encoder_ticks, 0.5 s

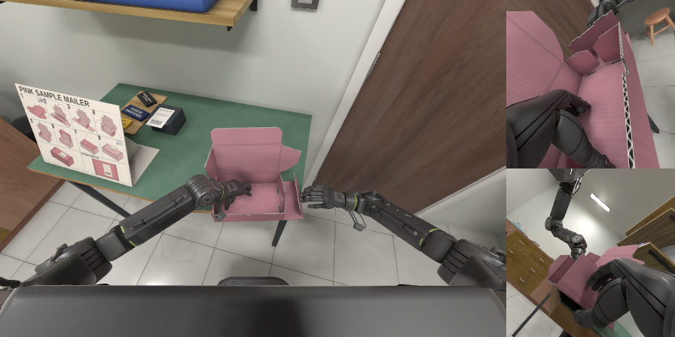R joints 19 47 -55 65 -18 72 50, 397 -189 812, 11 79 -61, 9 60 80, 41, tips 13 13 105, 17 67 106, 4 67 105, -10 68 102, -23 71 92. L joints 19 34 -54 105 36 -51 -2, 416 52 792, 2 -2 -100, -59 81 -3, 81, tips 12 12 103, 18 -87 105, 3 -89 104, -11 -90 102, -24 -88 86. Torso joints 780. Base. Head 0 56. Camera 120 -1 1438, 56 0 -83, 0 -100 0
2269,2583,1423,2790,1838,2865,2621,41,13,13,105,17,67,106,4,67,105,-10,68,102,-23,71,92,2266,2432,1439,3245,2459,1470,2025,81,12,12,103,18,-87,105,3,-89,104,-11,-90,102,-24,-88,86,780,0,0,2048,2049,2687

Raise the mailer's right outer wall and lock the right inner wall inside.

2306,2608,1375,2899,1757,2741,2690,44,13,11,104,18,68,105,4,68,105,-10,68,102,-24,70,92,2267,2427,1434,3225,2464,1472,2018,81,12,9,104,18,-88,105,3,-89,105,-11,-90,102,-24,-87,85,779,0,0,2048,2048,2687
